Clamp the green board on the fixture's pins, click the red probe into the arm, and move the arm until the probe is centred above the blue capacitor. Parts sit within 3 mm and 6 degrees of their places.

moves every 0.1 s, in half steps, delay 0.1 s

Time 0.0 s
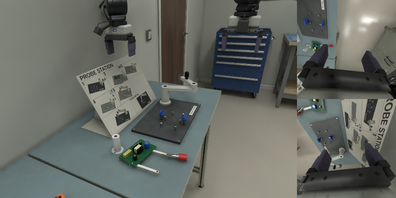C526 R469547450500600500411500545094e450503530 L578542424500600500589500455094e656491449

hold
B503500500
B510500501
B520500503
B531500504
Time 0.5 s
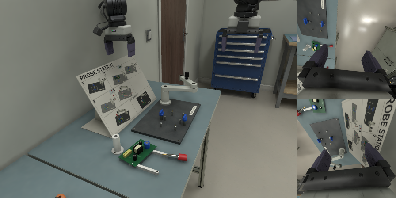C526 R468547448500600500411500545094e449503528 L577542422500600500589500455094e655491448

B540500505
B548500506
B555500507
B561500508
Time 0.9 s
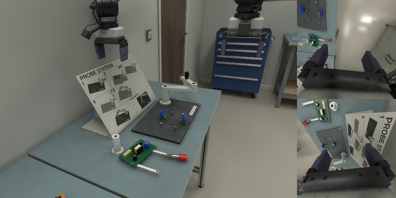C526 R461547430500600500410500543094e443503512 L571542406500600500590500457094e650491435

B566500508
B569499508
B570498509
B570498509
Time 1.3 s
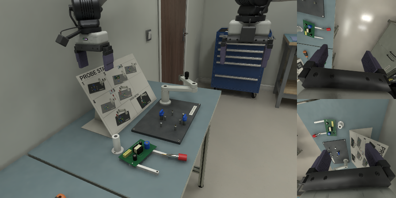C526 R452547402500600500409500541094e432503485 L562542381500600500591500459094e640491412

B568497509
B564497508
B559497507
B553497507
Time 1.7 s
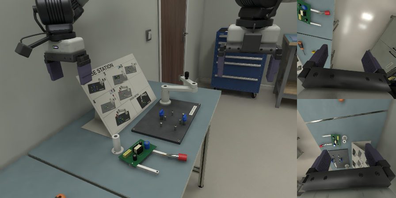C526 R442547375500600500408500539094e420503456 L553542356500600500592500461094e630491389

B546497506
B537498505
B528498503
B518499502
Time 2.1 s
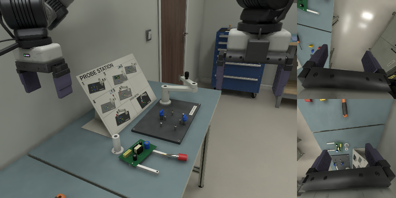C526 R436547356500600500407500537094e411503436 L547542339500600500593500463094e623491372

hold
hold
hold
hold
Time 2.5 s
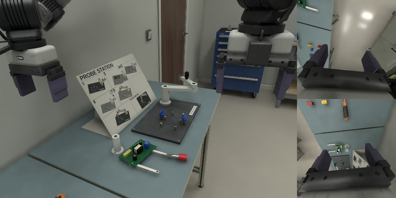C526 R435547354500600500407500537094e410503431 L546542337500600500593500463094e621491368

hold
hold
L492508508500512500460
L483520516500528500460
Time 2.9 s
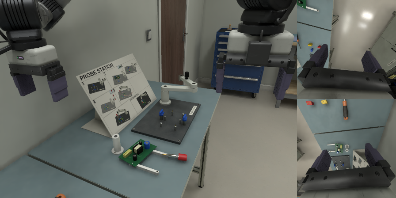C526 R435547354500600500407500537094e410503431 L546542337500600500593500462094e621491368

L472532527500544500460
L465538533500556500500
L459542537500562500461
L459544537500564500500
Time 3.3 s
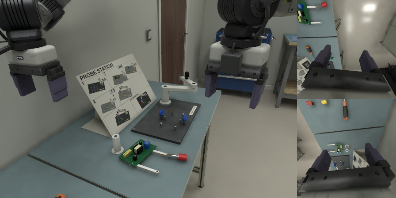C526 R435547354500600500407500537094e410503431 L540549343500600500574500433075e618494368

L459544537500564500500
L459544537500564500500
L460544538500564500500
L460544538500564500500
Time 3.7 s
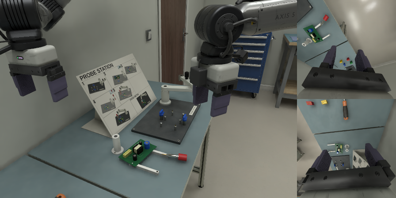C526 R435547354500600500407500537094e410503431 L531558351500600500535500406054e611498367

L460544538500564500500
L459544537500564500500e459512493
L460544538500564500500e457510492
L459544537498564500500
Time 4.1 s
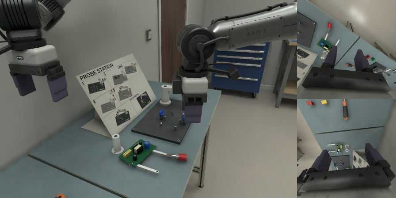C526 R435547354500600500407500537094e410503431 L522568359500600500488500401050e602502366

L460544538500564500500
L460542538500564500500
L459542537500564502500
L459544537500564502500
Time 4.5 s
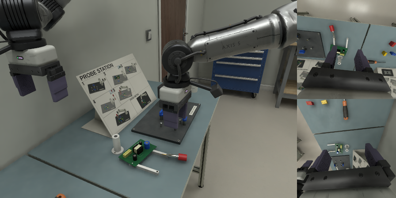C526 R435547354500600500407500537094e410503431 L514577367500600499444500417050e593505366

L460544538500564500500
L460544538500564500500
L460544538500564500500
L460544538500564500500
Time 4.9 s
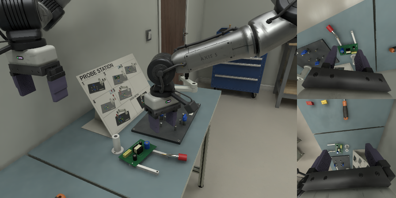C526 R435547354500600500407500537094e410503431 L505587375500600500412500452050e582508366

L458544539500564500500
L460544538500564502500
L460542538500564502500
L461542536500564500500
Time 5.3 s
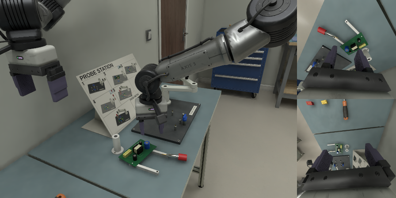C526 R435547354500600500407500537094e410503431 L497596383499600500400499498050e569511369

L459544537500566500500
L459544537500564500500
L463546536500558500500e437508528
L468546530500550502500
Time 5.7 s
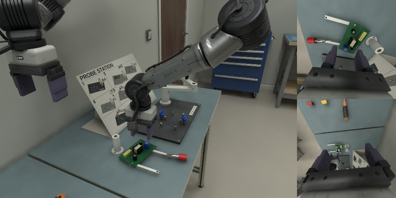C526 R435547354500600500407500537094e410503431 L488606391500600501410499544050e556513374

L480542519500532502500
L492536508500514500500
L499520502498504500500
hold
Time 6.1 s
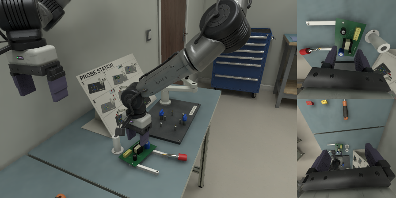C526 R435547354500600500407500537094e410503431 L484614394499600501421499561050e547516380

L502500500500500500500
hold
hold
hold
L498518500
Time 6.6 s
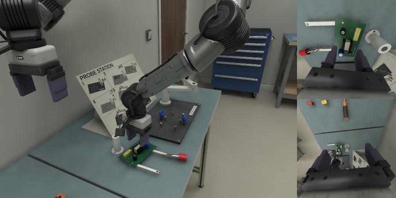C526 R435547354500600500407500537094e410503431 L484615394499600500421499561050e547517381

L498534500500500498500
L497538505
L499532502
L500528498
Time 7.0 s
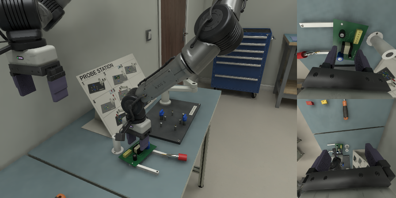C526 R435547354500600500407500537094e410503431 L484620395500600501421500561050e544519385

L500524500
L500514500
hold
hold
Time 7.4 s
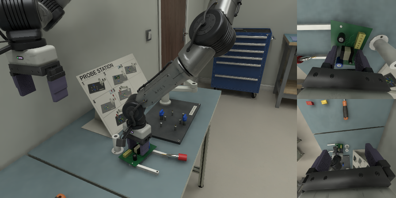C526 R435547354500600500407500537094e410503431 L484625395500600500421500561050e542521390

L500500500500500500460
L500500500500500500460
L500500500500500500460
L500500502500500500460
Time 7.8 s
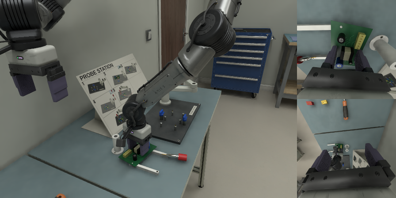C526 R435547354500600500407500537094e410503431 L484625394500600500421500561047e542521390

L500500500500500500462
hold
L500498500
L500486500
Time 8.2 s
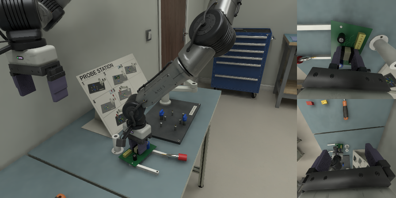C526 R435547354500600500407500537094e410503431 L484625394500600500421500561029e542521390

L500472500
L500458498
L500454498
L500462500
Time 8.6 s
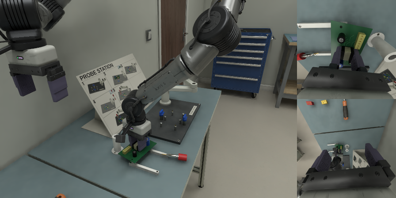C526 R435547354500600500407500537094e410503431 L484620395500600500421500561029e544519385

L500474500
L500486500
hold
L500500500
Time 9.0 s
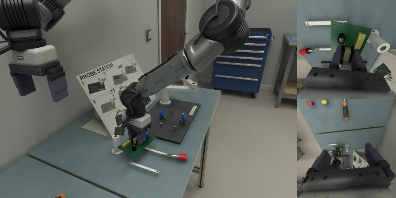C526 R435547354500600500407500537094e410503431 L484614394500600500421500561029e547517381

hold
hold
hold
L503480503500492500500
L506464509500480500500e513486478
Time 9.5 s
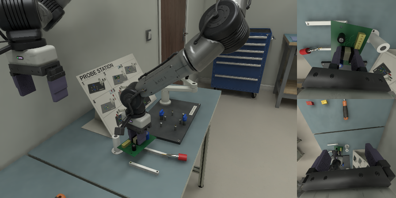C526 R435547354500600500407500537094e410503431 L484614395500600500421500561029e546517381

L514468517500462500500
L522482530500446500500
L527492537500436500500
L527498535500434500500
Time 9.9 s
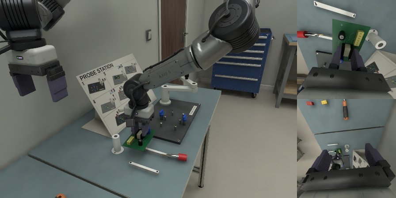C526 R435547354500600500407500537094e410503431 L488608399500600500406500533017e552516378

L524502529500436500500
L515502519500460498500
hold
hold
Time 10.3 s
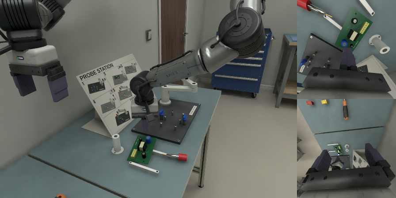C526 R435547354500600500407500537094e410503431 L492608404500600500400500498000e559521382

hold
hold
L494508491504512499540
L488518482508522498540
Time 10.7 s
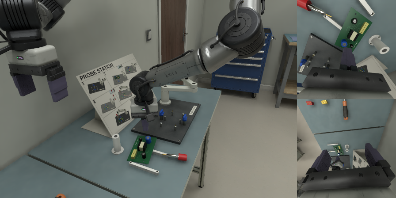C526 R435547354500600500407500537094e410503431 L491608404500600500400500499000e559521382

L482524476512530497540
L482526476512534497540
L485522479510530498538
L490516484507522496500
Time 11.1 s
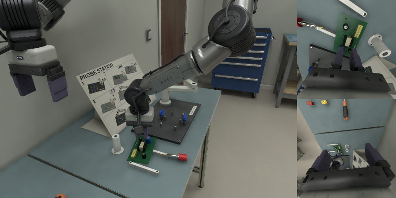C526 R435547354500600500407500537094e410503431 L488613399503600507402502521025e552520382

L496508491503512497500
hold
L500500500
hold
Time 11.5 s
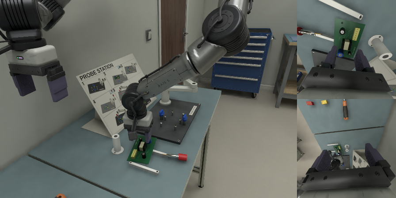C526 R435547354500600500407500537094e410503431 L487615398505599509404503528050e549519383

hold
L502518501504500499500
L503534503508502498500
L502538508508500498500
L501534506506500499500
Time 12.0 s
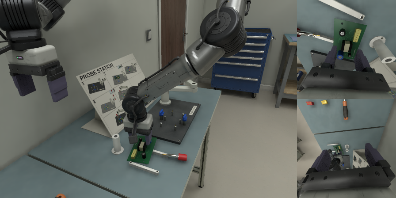C526 R435547354500600500407500537094e410503431 L487618398506599512404503529050e547521386

L503530503
L502524501
L500512502
L500504500
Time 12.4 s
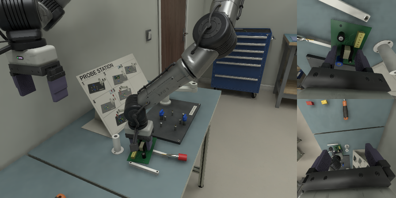C526 R435547354500600500407500537094e410503431 L488625399507599515404502529050e544523392

hold
L500500500498500500460
L500500500500500500460
L500500500500500500460
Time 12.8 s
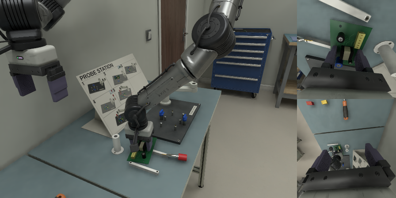C526 R435547354500600500407500537094e410503431 L488625399507599514404502529050e544523392

hold
hold
L500500500500500500460
hold
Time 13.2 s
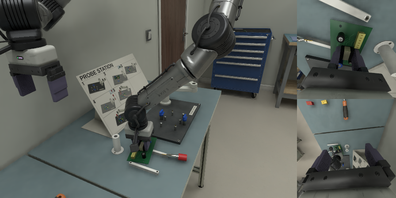C526 R435547354500600500407500537094e410503431 L488625399507599514404502529030e544524392

hold
L500498500
L500486500
L500472498
L500458498
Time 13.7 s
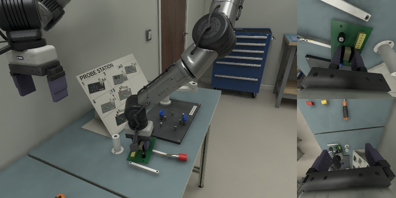C526 R435547354500600500407500537094e410503431 L488624399507599514404502529029e545523391

L500454500
L500462500
L500474500
L500486500
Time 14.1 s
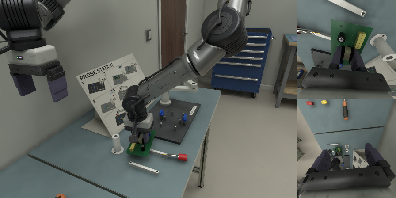C526 R435547354500600500407500537094e410503431 L488615399507599514404502529029e549520385

hold
hold
hold
L504498509500486500500e507498496
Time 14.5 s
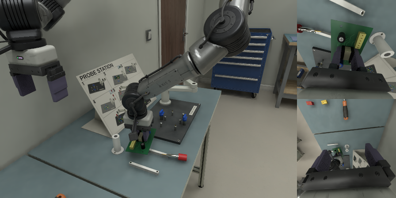C526 R435547354500600500407500537094e410503431 L488614399507599514404502529029e550520383

L511496518498468500500
L518492524498452500500
L524492529498442500500
L524492533496436501500
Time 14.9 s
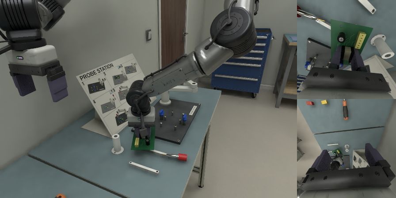C526 R435547354500600500407500537094e410503431 L490613403503599514400502503029e554521383

L523492536496436499500
L522490534498436499500
L524490531498436499500
L526492533496436499500
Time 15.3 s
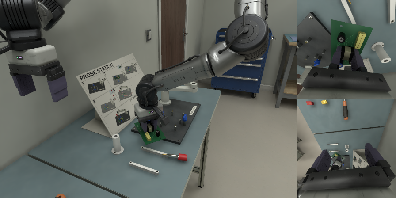C526 R435547354500600500407500537094e410503431 L495611410497599512410502457029e565525386

L524492533496436499500
L524492533498434499500
L524492531498434499500
L524492533497436497500e537520541
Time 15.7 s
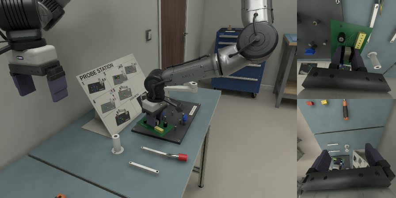C526 R435547354500600500407500537094e410503431 L501609417493600507440502420029e575530393

L524492533499436496500
L524490533499436496500
L527490535499436496500
L527492535499436496500
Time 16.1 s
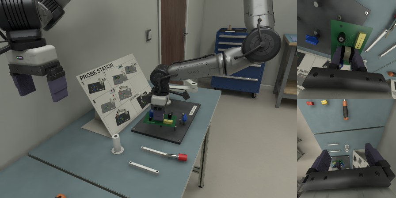C526 R435547354500600500407500537094e410503431 L506607424494600503483501401029e583534403

L526492533499436496500
L524492533499436496500
L524492533499436496500
L526490533500436498500e528508557
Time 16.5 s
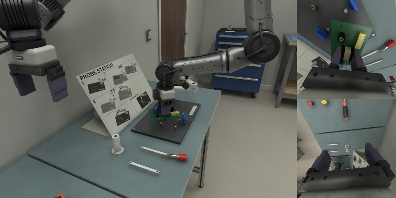C526 R435547354500600500407500537094e410503431 L511605431496600500530501405029e590538415

L527490535501436498500e528504557
L527494535501436498500e525502562
L525500535503436497500e524502564
L524514531503440497500e517500562
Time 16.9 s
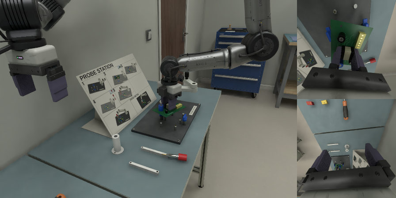C526 R435547354500600500407500537094e410503431 L517604438498600499571501429029e596539428

L521528528501448498500e511500555
L512534518500468498500
L506532509500486500500
L500518500500496500500
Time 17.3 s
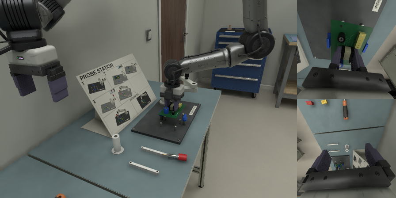C526 R435547354500600500407500537094e410503431 L521610443500600500589500455029e599539439

L500506500
L500500500
hold
hold
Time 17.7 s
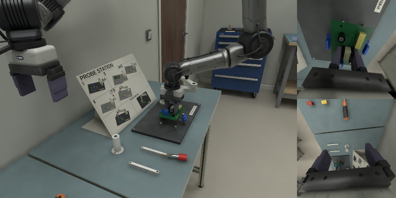C526 R435547354500600500407500537094e410503431 L521611443500600500590500455029e598539440

hold
L501510498
L501522498
L501526498
L500524498
